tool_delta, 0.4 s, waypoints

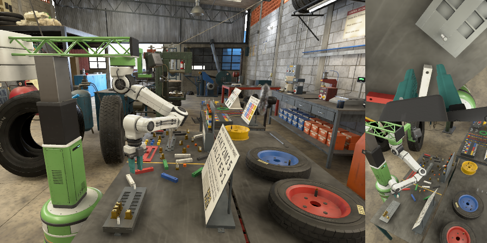R -217 478 940, 1 100 -1, -67 0 -74, 32. Base. Camera 588, 0 25 97, 100 -1 0

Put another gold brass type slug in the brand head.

R436398502501499440500 B500500500
